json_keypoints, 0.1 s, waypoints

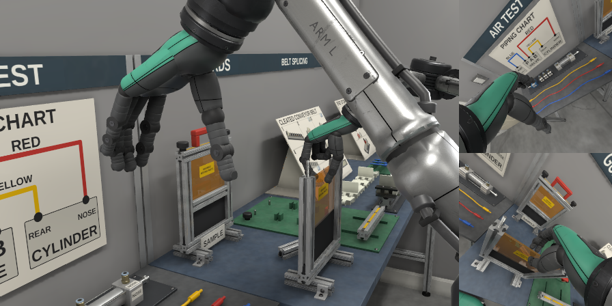R 409 -52 216, 5 0 -100, 100 2 5, 16, tips 15 32 124, 23 62 125, 7 62 125, -10 40 66, -22 39 59. L 381 459 359, 0 0 -100, -100 0 0, 96, tips 15 12 123, 21 -106 124, 4 -106 125, -13 -107 122, -28 -104 102. Base. Camera 105 806 465, 51 -83 -21, -85 -52 -2
{"right": {"points": [404.0, -51.8, 335.7, 391.6, -52.8, 215.0, 427.2, -52.0, 216.6], "thumb": [15.0, 31.6, 124.4], "index": [23.3, 62.3, 125.2], "middle": [6.7, 62.2, 125.4], "ring": [-9.7, 40.3, 65.7], "little": [-21.7, 39.3, 59.1]}, "left": {"points": [381.0, 459.5, 479.3, 322.7, 459.5, 359.4, 438.7, 459.4, 359.1], "thumb": [15.0, 12.0, 123.1], "index": [21.1, -105.7, 124.2], "middle": [4.0, -106.2, 125.3], "ring": [-12.6, -106.9, 121.5], "little": [-28.1, -104.4, 102.2]}, "base": [0.0, 0.0, 0.000]}

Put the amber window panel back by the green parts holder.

{"right": {"points": [403.4, -51.8, 336.0, 391.0, -52.8, 215.3, 427.1, -52.0, 217.0], "thumb": [15.0, 30.9, 124.7], "index": [23.2, 63.3, 125.4], "middle": [6.6, 62.3, 125.4], "ring": [-9.7, 40.0, 66.1], "little": [-21.5, 39.3, 59.5]}, "left": {"points": [380.1, 459.6, 479.4, 322.2, 459.6, 359.4, 438.2, 459.5, 359.4]}, "base": [0.2, 0.9, 0.000]}
